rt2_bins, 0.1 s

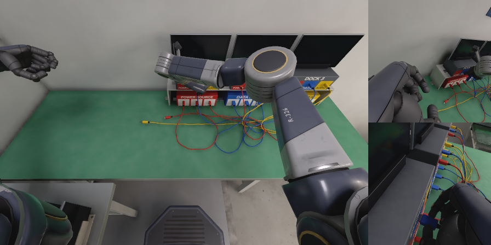R 639 -62 945, 43 -4 -90, -5 -100 2, 5, tips 17 32 107, 18 59 108, 7 45 63, -10 43 56, -22 42 51. L 478 386 1140, -16 -82 -56, -98 19 0, 12, tips 18 -28 107, 17 -66 108, 6 -43 74, -10 -40 66, -21 -39 59. Base. Head 0 54. Camera 105 4 1408, 59 0 -81, 0 -100 0

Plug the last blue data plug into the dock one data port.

0 128 128 128 129 128 130 255 128 128 128 128 128 128 128 128 128 128 128 128 128 128 128 128 128 128 128 128 128 224 128 128 128 128 128 128 128 128 128 128 128 128 128 128 128 128 128 128 128 128
